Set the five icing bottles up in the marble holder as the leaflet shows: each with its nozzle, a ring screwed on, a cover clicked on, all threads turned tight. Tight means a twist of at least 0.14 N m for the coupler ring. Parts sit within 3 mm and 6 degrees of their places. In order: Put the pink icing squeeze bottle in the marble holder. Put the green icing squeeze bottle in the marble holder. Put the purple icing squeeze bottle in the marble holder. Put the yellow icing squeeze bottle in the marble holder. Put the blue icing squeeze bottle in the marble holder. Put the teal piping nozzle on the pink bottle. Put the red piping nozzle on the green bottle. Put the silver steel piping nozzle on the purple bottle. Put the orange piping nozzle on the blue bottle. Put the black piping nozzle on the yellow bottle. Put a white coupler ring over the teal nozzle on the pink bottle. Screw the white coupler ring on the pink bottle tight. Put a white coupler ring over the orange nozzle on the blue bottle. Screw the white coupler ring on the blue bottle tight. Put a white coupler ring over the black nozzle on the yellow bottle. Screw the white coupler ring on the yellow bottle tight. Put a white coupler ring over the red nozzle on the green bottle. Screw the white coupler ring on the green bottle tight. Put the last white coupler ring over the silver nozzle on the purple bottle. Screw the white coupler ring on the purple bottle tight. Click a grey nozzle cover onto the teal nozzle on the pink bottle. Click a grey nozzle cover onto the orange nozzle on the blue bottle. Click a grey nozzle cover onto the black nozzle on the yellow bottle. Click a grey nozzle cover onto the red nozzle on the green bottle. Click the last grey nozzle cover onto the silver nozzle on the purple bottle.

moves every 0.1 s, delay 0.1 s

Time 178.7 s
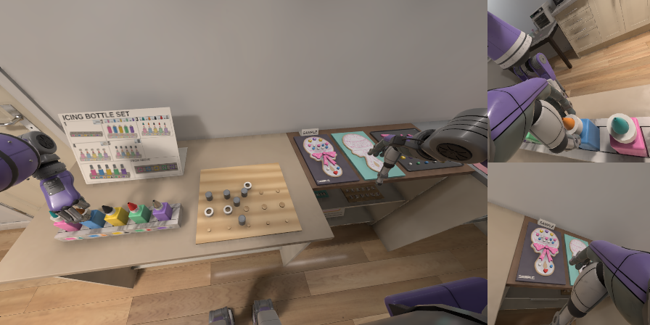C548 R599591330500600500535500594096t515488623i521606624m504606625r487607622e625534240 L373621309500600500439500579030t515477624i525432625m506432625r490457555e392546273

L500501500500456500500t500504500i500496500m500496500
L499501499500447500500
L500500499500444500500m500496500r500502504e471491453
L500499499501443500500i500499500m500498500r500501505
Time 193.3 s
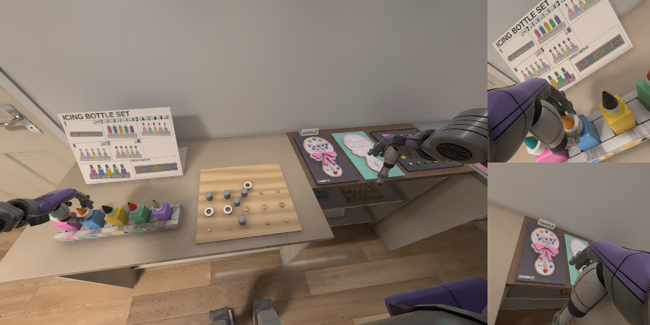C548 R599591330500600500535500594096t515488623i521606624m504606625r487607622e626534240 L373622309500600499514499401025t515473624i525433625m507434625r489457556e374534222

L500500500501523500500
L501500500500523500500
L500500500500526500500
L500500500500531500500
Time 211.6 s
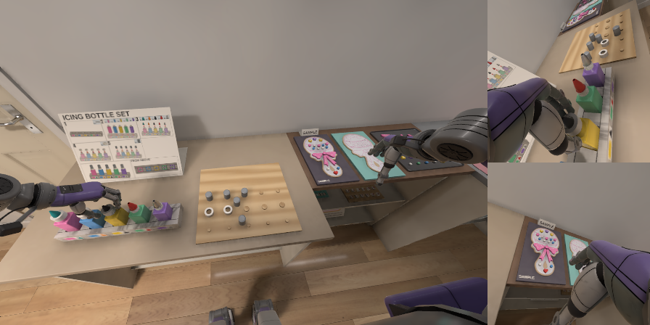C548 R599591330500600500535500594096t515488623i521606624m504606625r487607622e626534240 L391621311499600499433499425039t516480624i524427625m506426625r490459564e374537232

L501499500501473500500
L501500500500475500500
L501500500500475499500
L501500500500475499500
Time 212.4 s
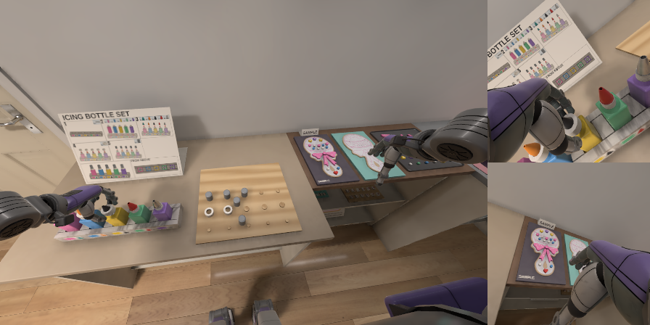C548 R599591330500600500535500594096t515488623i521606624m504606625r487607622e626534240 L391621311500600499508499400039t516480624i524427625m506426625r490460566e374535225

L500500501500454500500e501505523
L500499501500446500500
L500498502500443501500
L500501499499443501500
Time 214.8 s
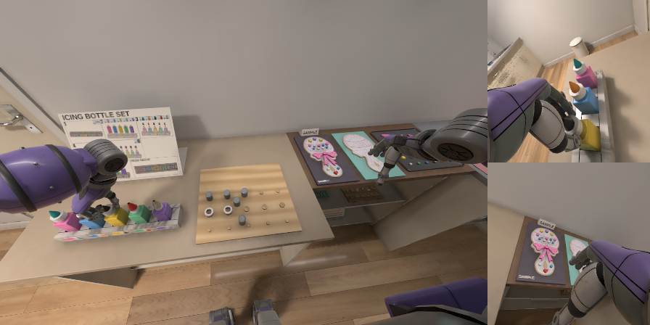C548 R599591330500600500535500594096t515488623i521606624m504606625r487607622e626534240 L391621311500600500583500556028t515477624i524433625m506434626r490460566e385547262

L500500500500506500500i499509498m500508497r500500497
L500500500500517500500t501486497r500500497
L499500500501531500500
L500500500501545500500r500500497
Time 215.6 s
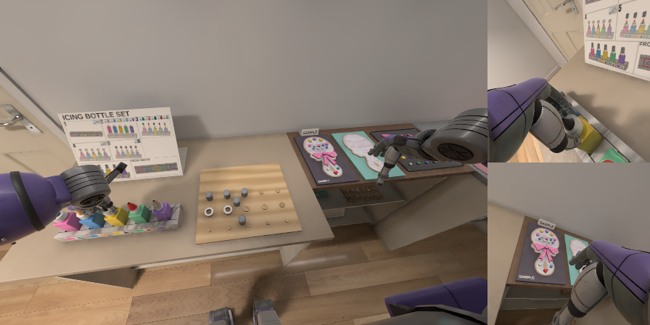C548 R599591330500600500535500594096t515488623i521606624m504606625r487607622e626534240 L391621311500600500595500469026t516476624i524434625m507435625r490459558e378542248

L501500499500557499500r500499498
L500500499500558499500
L500501499501551499500
L500501499501541499500
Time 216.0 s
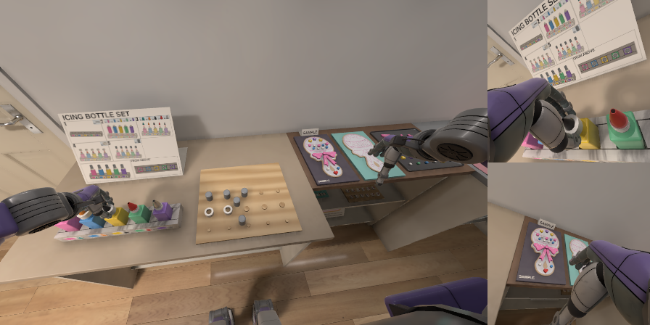C548 R599591330500600500535500594096t515488623i521606624m504606625r487607622e626534240 L391621311500600499543499410026t516476624i524434625m507435625r490458556e374537231

L500501499500534499500
L499501499500530499500
L499501499500528499500
L499501499500526500500
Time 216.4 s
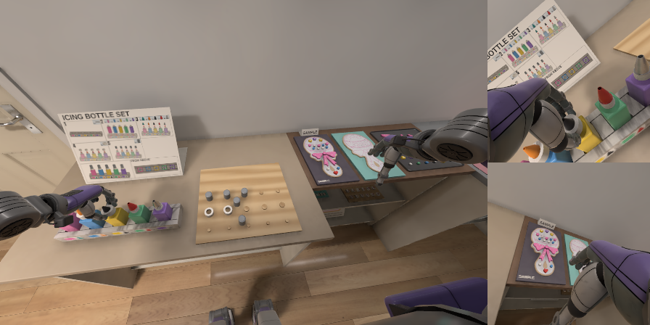C548 R599591330500600500535500594096t515488623i521606624m504606625r487607622e626534240 L391621311500600500495500400026t516476624i524434625m507435625r490458556e374535225

L499501500500525500500
L499501500500525500500t499486497m499506498r500499500
L499501500500526500500
L500501500500530500500
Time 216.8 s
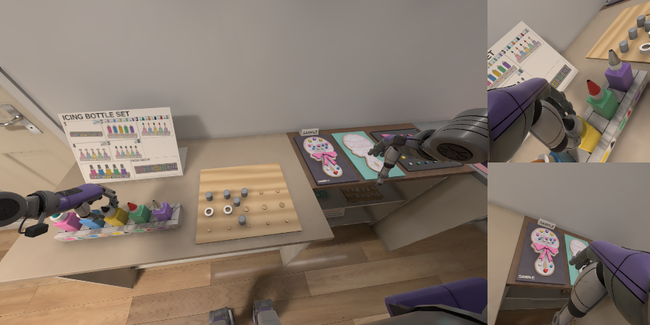C548 R599591330500600500535500594096t515488623i521606624m504606625r487607622e626534240 L391621311500600500461500408026t515476624i524434625m506435625r490457556e374535226

L500500500500534500500
L500500500500537500500
L500501500500545500500
L500501500500551500500e507511542
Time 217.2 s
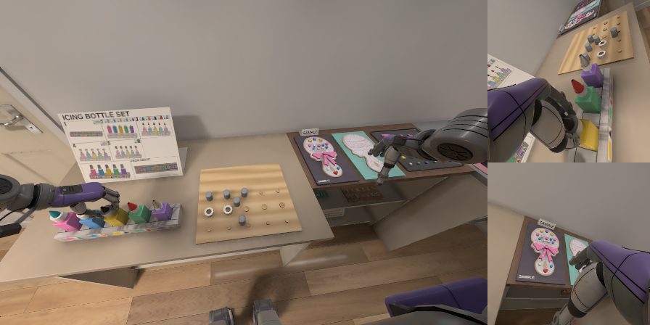C548 R599591330500600500535500594096t515488623i521606624m504606625r487607622e626534240 L391621311500600500422500438026t515476624i524434625m506435625r490457556e375537233

L500501501500555500500
L499501501499557500500
L499501500499558501500
L500501500500557501500e521505546
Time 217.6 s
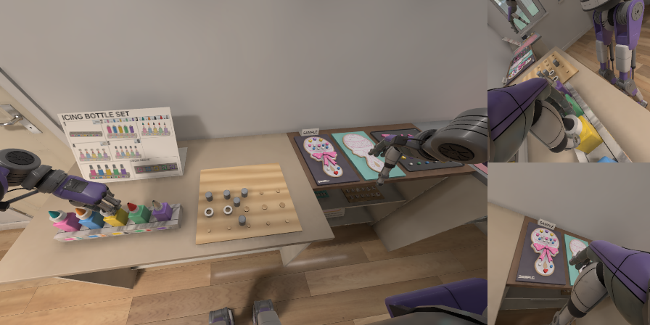C548 R599591330500600500535500594096t515488623i521606624m504606625r487607622e626534239 L391621311501600500401501512026t514476624i524434625m506435625r490457556e379542251

L500500500500557501500
L499500500499556502500
L499500500499549502500e515496525
L499500501500539501500
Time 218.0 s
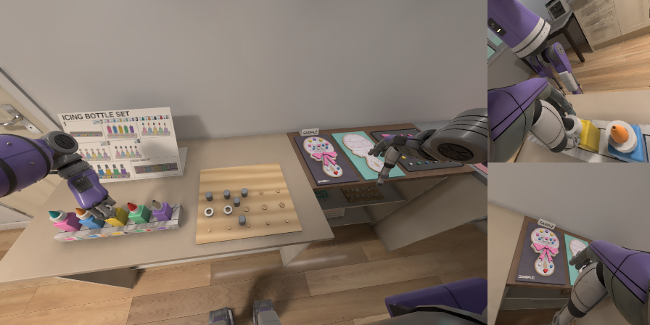C548 R599591330500600500535500594096t515488623i521606624m504606625r487607622e626534239 L391621311501600500439501579026t514476624i524434625m506435625r490457556e387544267

L499500501500522501500
hold
L500500500
hold
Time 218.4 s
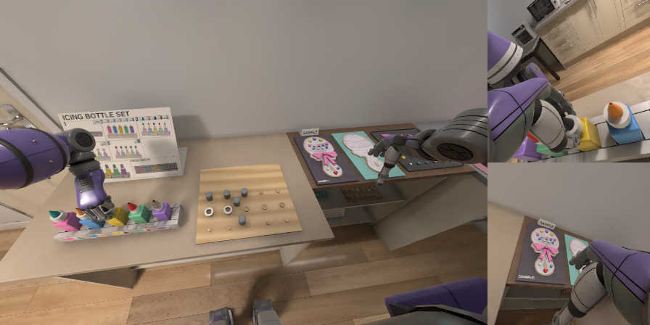C548 R599591330500600500535500594096t515488623i521606624m504606625r487607622e626534240 L391621311500600500462500593026t514476624i524434626m506435625r490457556e390543271

Lt501489497i499506498m500505498
L500500500500499500500t500496499i500502499m500502499
L500500500500497500500t500501500i500499500m500499500
L499500500500490500500t500501500i500499500
L499500500500481500500t500502500i500498500m500498500
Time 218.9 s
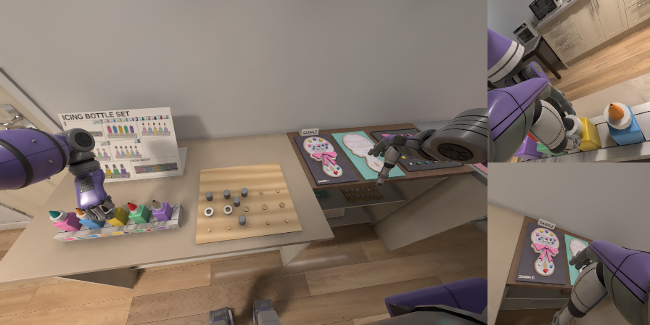C548 R599591330500600500535500594096t515488623i521606624m504606625r487607622e626534240 L391621311500600500459500591029t514477624i524433625m506433625r490457556e390543271

L500500499500465500500t500502500i500497500m500498500e492500488
L500500499500451500500t501505500i500493500m500494500r500501501
L499500500500444500500t501503500i500495500m500494500r500501505
L499501500500443500500t501501500r500503507
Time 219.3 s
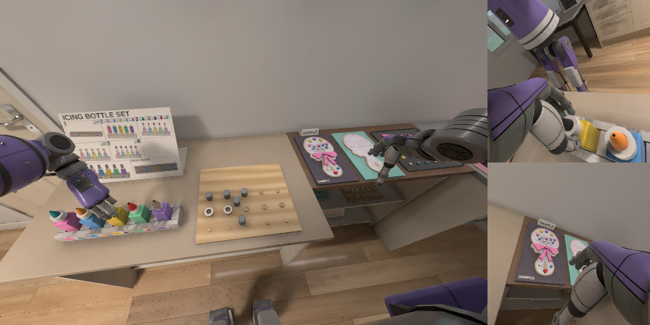C548 R599591330500600500535500594096t515488623i521606624m504606625r487607622e626534240 L391621311500600500418500557037t514481624i524428625m506429625r490457556e386543266

L500500500500443500500m501498500r500502507e479492454
L500499499501441499500r500501505
L500499499501442499500r500500503
L500499499501443500500
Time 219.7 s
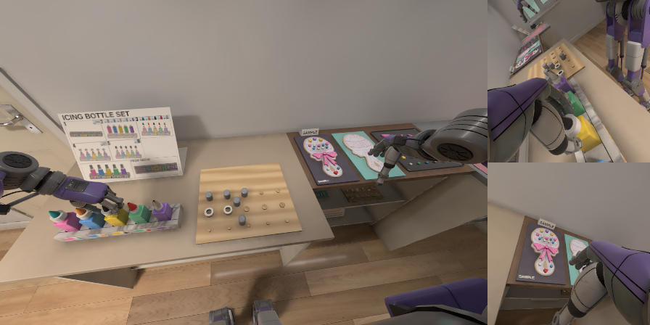C548 R599591330500600500535500594096t515488623i521606624m504606625r487607622e626534240 L391622311500600499402499479039t515481624i524426625m506426625r490460565e378541249

L501500500501449500500r500500501
L501500500501454500500
L500500499501459500500
L501499500501467500500
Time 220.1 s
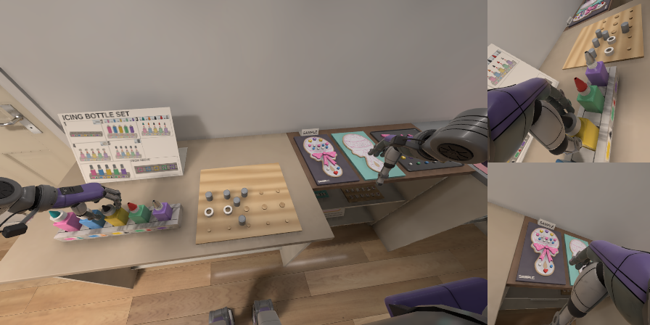C548 R599591330500600500535500594096t515488623i521606624m504606625r487607622e626534240 L391622311499600499439499421039t515481624i524426625m507426625r490460566e374537232

L501499500501473499500
L501499500501475499500
L501500500501476500500
L501500500500475500500
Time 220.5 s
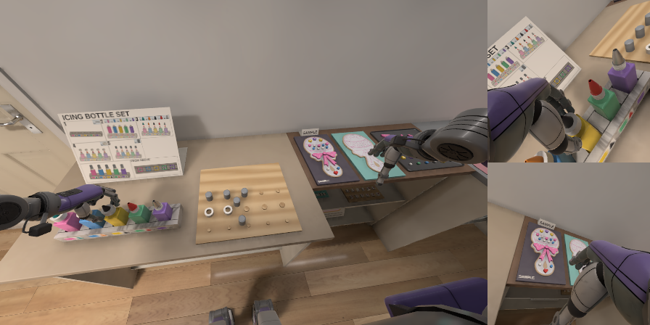C548 R599591330500600500535500594096t515488623i521606624m504606625r487607622e626534240 L391621311500600500475500403039t515481624i524426625m507426625r490460566e374535226

L501500500500474500500
L500500501500473500500
L500500501501472500500
L500500501500468500500
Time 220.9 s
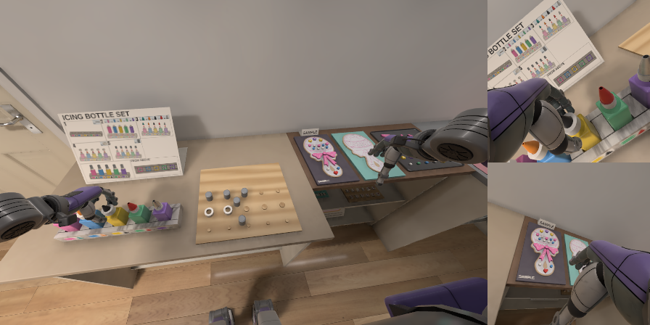C548 R599591330500600500535500594096t515488623i521606624m504606625r487607622e626534240 L391622311500600499511499401039t515481624i524426625m507426625r490460566e374535225

L500500500500457500500e501504520
L499500501500447500500
L499498502501443501500
L501501500499443501500
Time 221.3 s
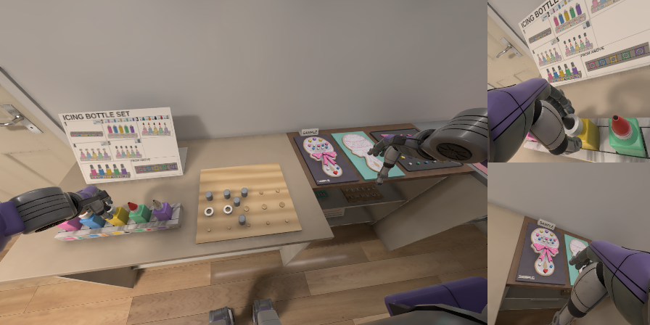C548 R599591330500600500535500594096t515488623i521606624m504606625r487607622e626534240 L391622312501600501568500427039t515481624i524426625m507426625r490460566e374537233

L501500500499442501500e512514549
L501501500499441500500
L500500500499442500500
L500500499498447500500
